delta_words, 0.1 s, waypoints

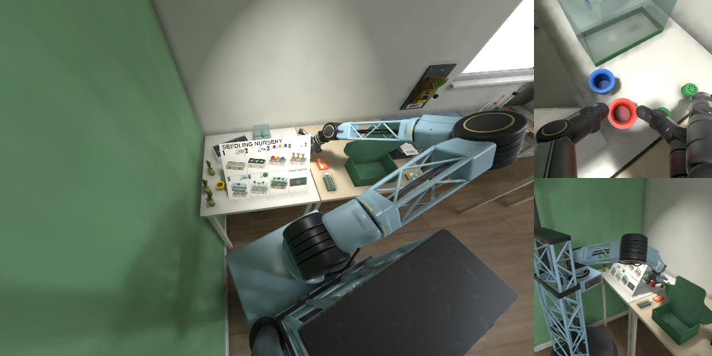R 164 791 728, -53 80 28, 47 0 88, 41, tips 0 -34 175, 30 109 169, 0 30 177, -30 113 167. Base. Camera 844, 0 82 57, 100 0 0

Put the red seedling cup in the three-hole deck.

R left 10 up 40 away 10 close 14t500513497i500500500m500480494r500491506 B499500500
